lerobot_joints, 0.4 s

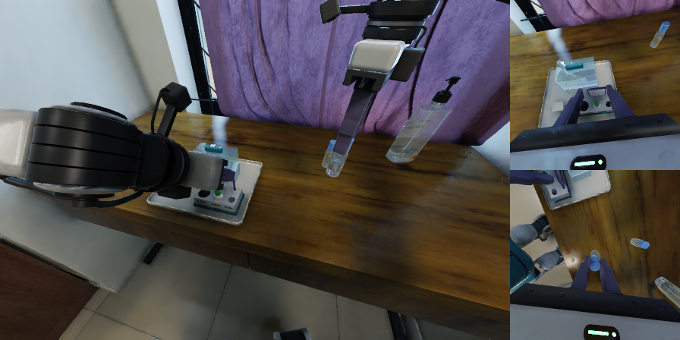R joints 124 44 -93 98 -63 106 11, 420 -215 193, 1 0 -100, 71 -71 0, 24. L joints 118 36 -100 135 -115 72 86, 448 49 112, 65 -24 -72, -35 -94 0, 57. Torso joints 154. Base. Head -6 42. Camera 153 -9 380, 74 -8 -67, -10 -99 0
{"right_j1.pos": 123.7, "right_j2.pos": 44.2, "right_j3.pos": -93.4, "right_j4.pos": 97.6, "right_j5.pos": -63.1, "right_j6.pos": 106.2, "right_j7.pos": 11.5, "right_grip.pos": 18, "left_j1.pos": 117.5, "left_j2.pos": 35.9, "left_j3.pos": -100.2, "left_j4.pos": 134.5, "left_j5.pos": -114.5, "left_j6.pos": 71.7, "left_j7.pos": 86.3, "left_grip.pos": 45, "t1.pos": 153.8, "forward.pos": 0.0, "left.pos": 0.0, "turn_left.pos": 0.0, "pan.pos": -6.0, "tilt.pos": 42.0}

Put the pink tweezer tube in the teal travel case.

{"right_j1.pos": 123.7, "right_j2.pos": 44.3, "right_j3.pos": -93.4, "right_j4.pos": 97.7, "right_j5.pos": -63.1, "right_j6.pos": 106.2, "right_j7.pos": 11.5, "right_grip.pos": 0, "left_j1.pos": 119.8, "left_j2.pos": 31.9, "left_j3.pos": -98.1, "left_j4.pos": 113.1, "left_j5.pos": -95.5, "left_j6.pos": 76.4, "left_j7.pos": 72.6, "left_grip.pos": 34, "t1.pos": 154.1, "forward.pos": -0.1, "left.pos": -0.1, "turn_left.pos": 0.0, "pan.pos": -6.1, "tilt.pos": 41.9}
